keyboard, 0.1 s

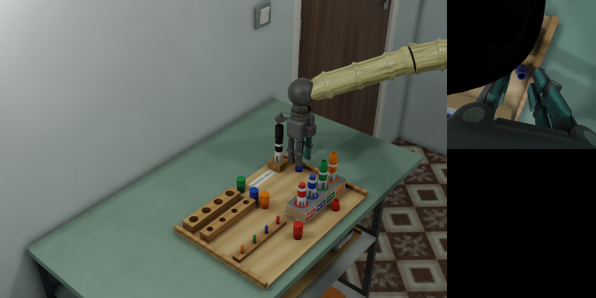R 213 1038 1497, 1 100 -1, 68 0 74, 35. Camera 1105, -2 56 83, 100 3 0

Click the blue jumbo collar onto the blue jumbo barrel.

> f6
